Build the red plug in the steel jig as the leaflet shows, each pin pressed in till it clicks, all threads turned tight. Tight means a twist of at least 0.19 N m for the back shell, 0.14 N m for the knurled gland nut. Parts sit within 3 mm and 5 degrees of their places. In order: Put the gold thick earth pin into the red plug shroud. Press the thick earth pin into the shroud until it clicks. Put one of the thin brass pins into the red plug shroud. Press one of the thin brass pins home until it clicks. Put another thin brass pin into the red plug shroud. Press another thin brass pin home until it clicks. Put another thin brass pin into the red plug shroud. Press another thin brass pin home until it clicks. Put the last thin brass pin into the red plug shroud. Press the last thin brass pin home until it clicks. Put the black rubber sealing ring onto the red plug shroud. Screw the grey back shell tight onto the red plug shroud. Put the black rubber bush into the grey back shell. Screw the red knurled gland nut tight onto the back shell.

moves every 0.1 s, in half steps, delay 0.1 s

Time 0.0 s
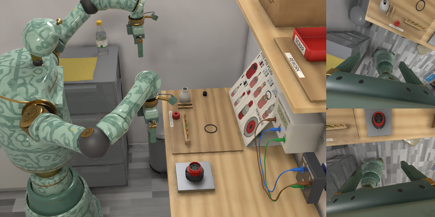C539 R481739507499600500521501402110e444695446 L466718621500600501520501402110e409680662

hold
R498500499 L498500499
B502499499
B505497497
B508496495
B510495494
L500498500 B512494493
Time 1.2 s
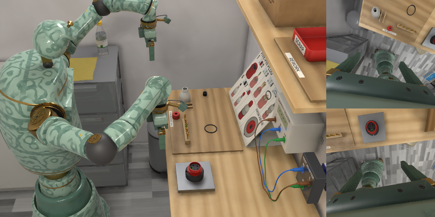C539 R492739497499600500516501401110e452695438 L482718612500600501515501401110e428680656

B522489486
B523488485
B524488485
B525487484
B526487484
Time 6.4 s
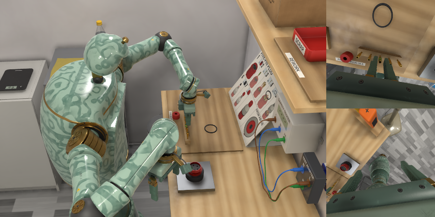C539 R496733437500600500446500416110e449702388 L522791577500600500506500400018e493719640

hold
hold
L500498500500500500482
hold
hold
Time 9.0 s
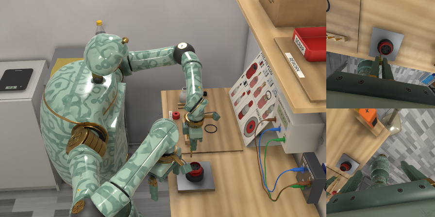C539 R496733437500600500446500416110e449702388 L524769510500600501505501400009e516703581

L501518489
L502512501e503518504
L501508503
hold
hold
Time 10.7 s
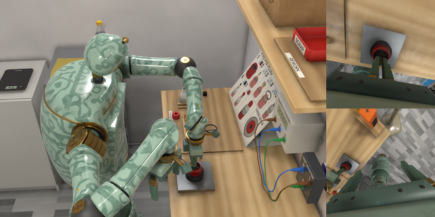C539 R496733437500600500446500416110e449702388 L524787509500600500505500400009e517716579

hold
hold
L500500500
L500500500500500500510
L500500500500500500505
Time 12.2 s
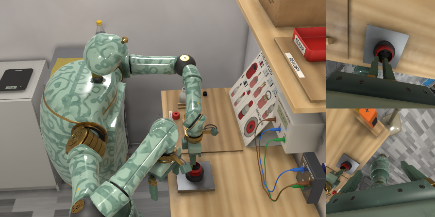C539 R495733437500600500446500416110e449702388 L523786511501600499505499400013e517715582

hold
hold
L499504502
L499486506502498501500
L499474529502492501500
L498470557500486500500
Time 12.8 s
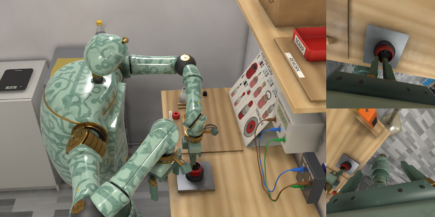C539 R496733437500600501446500416110e449702388 L524784512500600500506500400014e517713584

L496480583500482500500
L497490602502480501504e486486598
L496496608502480501500e478496604
L496498608502482501500
L496500608502482501500
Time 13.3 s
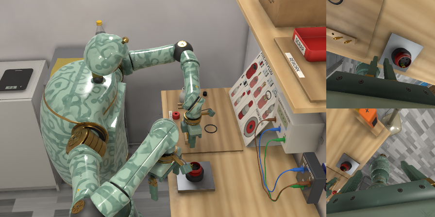C539 R496733437500600501446500416110e449702388 L523780537500600500523500403018e512709609

L497504606502480501500
L497512593500480500500
L498518573500482500500
L499520542502490501500
L500518513
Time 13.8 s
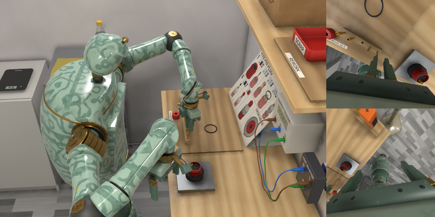C539 R495733437500600501446500416110e449702388 L522783561500600499539499408018e503711628

L500512500
L500506500
hold
hold
hold
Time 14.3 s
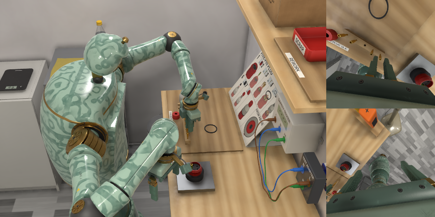C539 R496733437500600500446500416110e449702388 L522786561500600500539500408018e503712628

L500514500
L499526502
L499528502
L500524500
L498514499
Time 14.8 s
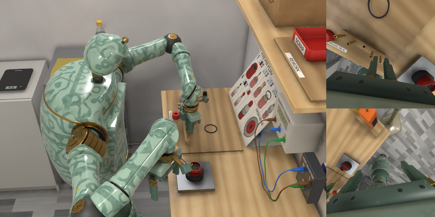C539 R496733437500600500446500416110e449702388 L522791561499600500539500408018e504715628

hold
hold
L499500502500500500482
hold
hold
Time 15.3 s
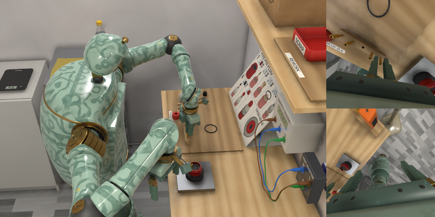C539 R496733437500600500446500416110e449702388 L522792561499600500539500408007e504716628

L500500500
L500498500
L500488500
L500476500
L500462500
L500454496
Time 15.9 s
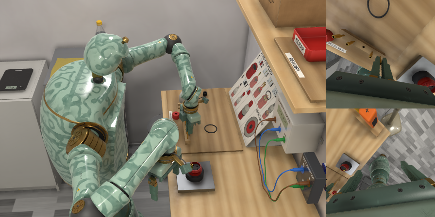C539 R496733437500600500446500416110e449702388 L523789561499600500539500408007e503713628

L501452471
L503456441
L505460415
L507464403
L507466398
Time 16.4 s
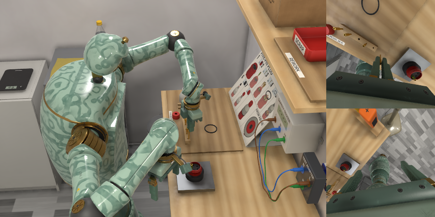C539 R496733437500600500446500416110e449702388 L524777547499600500539501408007e510705613

L507468398
L507470398e521490405
L507474398
L506486409
L506496427
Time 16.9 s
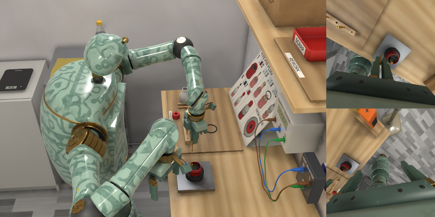C539 R496733437500600500446500416110e449702388 L526769520499600501539501408007e515701587

L504508462
L501516489
L499514502
L499506502
hold
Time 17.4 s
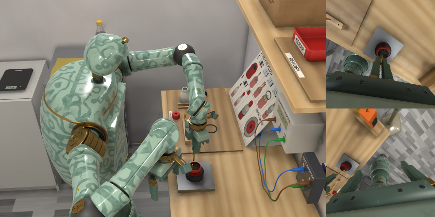C539 R496733437500600500446500416110e449702388 L526772513499600500539500408007e516703583

hold
L499500502
hold
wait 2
L499516502
L499532502
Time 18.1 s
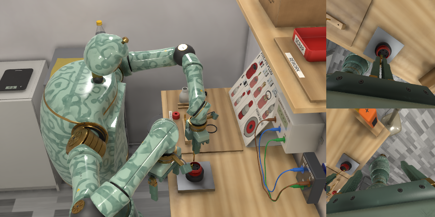C539 R496733437500600500446500416110e449702388 L526772513500600500539500408007e516704583

L497532501
L497526501
L497536501
L500548500
L500544500
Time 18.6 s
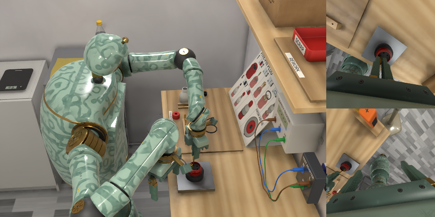C539 R495733437500600500446500416110e449702388 L526782513499600500539500408007e517710582

L499530502
L499516502
hold
hold
hold
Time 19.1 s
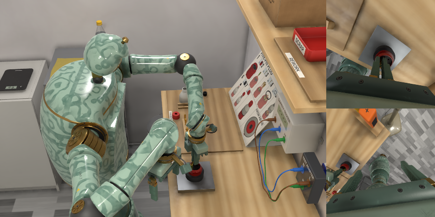C539 R496733437500600500446500416110e449702388 L526788513499600500539500408007e517713582

L500500500501500498510
L500500500501500498507
hold
L499500502
L499488502
L499470502
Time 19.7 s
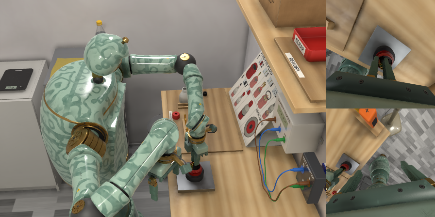C539 R496733437500600500446500416110e449702388 L526788513500600500539500408014e517712582

L495468504
L489488512
L487508512
L494518508
L498520504
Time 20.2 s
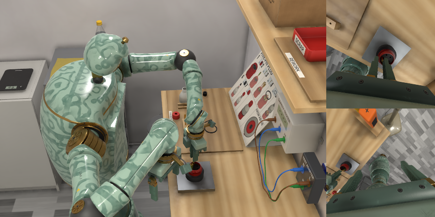C539 R496733437500600500446500416110e449702388 L524785515500600500539500408014e517711584

L500520500
L500522500
L499524502
hold
hold
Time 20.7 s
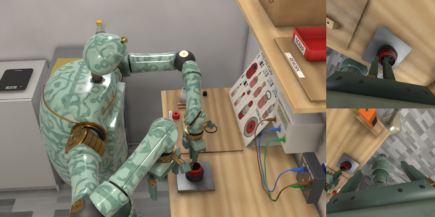C539 R495733437500600500446500416110e449702388 L524786515501600499539499408014e517711584

hold
L499504502
L499486506
L499474524502512501500
L495472549500526500500
L494482573500530500500e493502571
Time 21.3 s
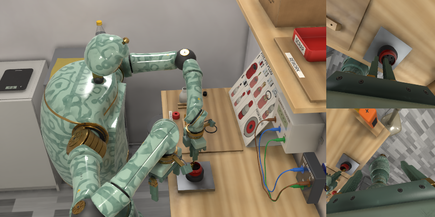C539 R496733437500600501446500416110e449702388 L524782518500600500533500406014e516709590

L497490586500530500504
L497496593502532501500
L496498597502532501500
L494498596500532500500
L494498596500532500500
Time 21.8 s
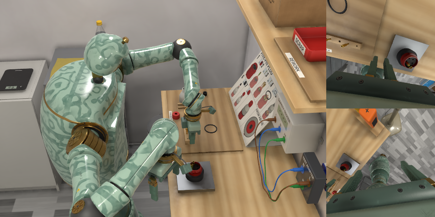C539 R496733437500600501446500416110e449702388 L523780542500600500505500400018e511711614

L496502597502532501500
L496506592502530501500
L496512579500530500500
L496516561500530500500
L498520535502518501500
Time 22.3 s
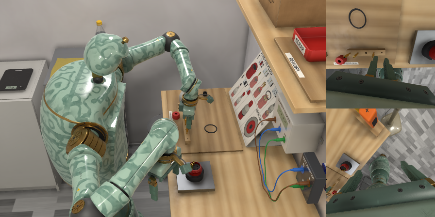C539 R495733437500600501446500416110e449702388 L522782565500600499476499403018e499715634

L501518512502506501500
L500512500
L500506500
hold
hold
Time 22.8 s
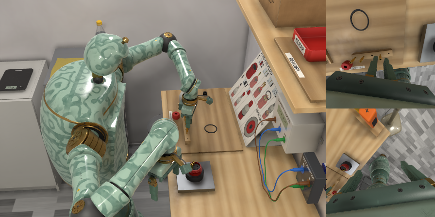C539 R496733437500600500446500416110e449702388 L522786568500600500470500405018e498717635

hold
L499488475500486500496
L500478451500474500500
L503478428501470498500
L504482412500470500500
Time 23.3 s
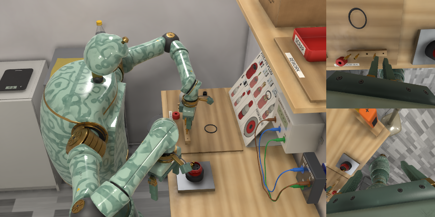C539 R496733437500600500446500416110e449702388 L523782559500600500485500401014e504713627

L503486407500468500500
L503488407500468500500
L503490407500470500500e534490412
L504490405500470500500
L504492405498470499500
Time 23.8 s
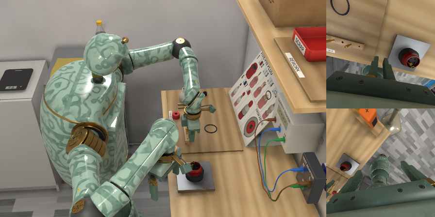C539 R496733437500600500446500416110e449702388 L524779533500600501514501401014e514709603

L504496408498470499500
L503504420498468499500
L502512438498470499500
L501520467498482499500
L501526489
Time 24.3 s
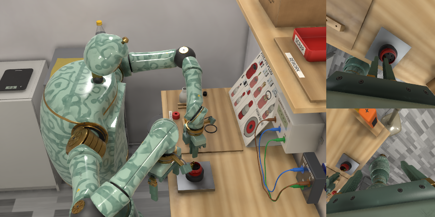C539 R496733437500600500446500416110e449702388 L524782515500600501539501408014e517708584

L500526500
L499524502
L499522502
L499522502
hold
